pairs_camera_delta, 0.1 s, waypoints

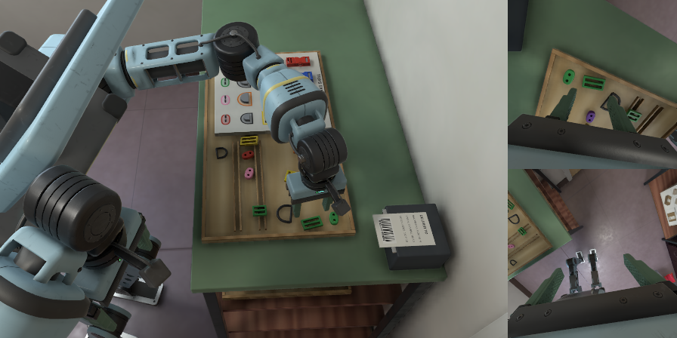R -179 158 621, 2 57 82, -27 79 -55, 110. L 126 86 971, 1 57 82, -97 20 -12, 57. Base. Camera 907, -2 -57 -82

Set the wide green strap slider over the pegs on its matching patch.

R: position x=+0 y=+0 z=+0 | L: position x=+0 y=+9 z=-1 rotation rx=-0.5 ry=-0.3 rz=-0.8 | base forward=+0 left=+0 turn_left=+0.0
